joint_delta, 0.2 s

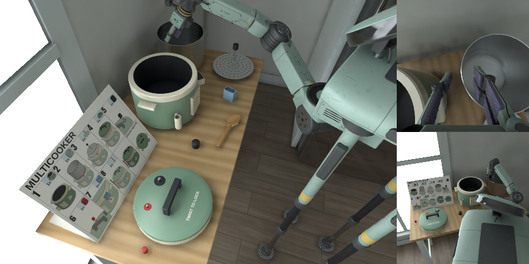R joints 34 106 -68 70 -95 90 27, 910 45 215, 48 9 -87, 19 -98 0, 46. Torso joints 618. Base. Camera 101 776 911, 41 -46 -79, -74 -67 0

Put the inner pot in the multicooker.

R490486486495489483500500 B500500500
